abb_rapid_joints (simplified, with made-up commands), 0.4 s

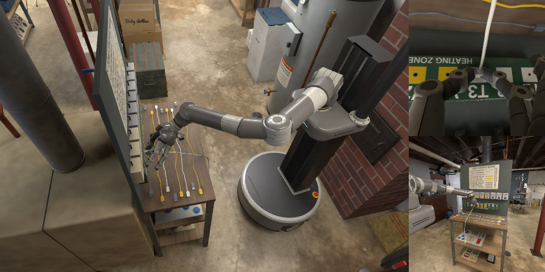R joints -33 90 -76 84 -27 -64 37, 879 -86 914, 74 4 -68, 1 100 7, 5, tips 0 -14 174, 30 95 176, 0 14 177, -30 97 175. Torso joints 814. Base. Camera 893 680 1919, -23 -59 -77, -95 32 3
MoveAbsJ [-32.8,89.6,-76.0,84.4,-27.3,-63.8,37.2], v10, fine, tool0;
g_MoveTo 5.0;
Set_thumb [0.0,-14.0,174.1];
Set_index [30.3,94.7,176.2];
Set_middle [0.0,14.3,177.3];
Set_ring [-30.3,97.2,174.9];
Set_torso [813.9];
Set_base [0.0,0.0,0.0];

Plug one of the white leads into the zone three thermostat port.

MoveAbsJ [-33.8,89.5,-76.1,85.0,-28.3,-62.2,38.7], v10, fine, tool0;
g_MoveTo 0.0;
Set_thumb [0.0,-8.9,172.1];
Set_index [30.3,94.6,176.3];
Set_middle [0.0,4.3,173.4];
Set_ring [-30.3,96.3,174.9];
Set_base [0.5,0.0,0.0];
